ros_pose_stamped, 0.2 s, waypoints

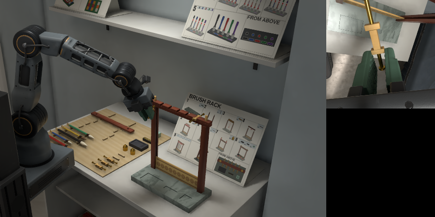R 236 -421 341, 32 -35 -88, 15 -90 41, 15. Base. Camera -915 -1003 986, 82 37 -43, 42 -91 2
pose: {position: {x: 0.2358, y: -0.4209, z: 0.3412}, orientation: {x: 0.964, y: 0.107, z: 0.143, w: 0.195}}
gripper: {position: 0.0149}
base: {forward: 0.0000, left: 0.0000, turn_left: 0.000}

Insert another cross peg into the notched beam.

pose: {position: {x: 0.2374, y: -0.4562, z: 0.3648}, orientation: {x: 0.963, y: 0.027, z: 0.155, w: 0.218}}
gripper: {position: 0.0000}
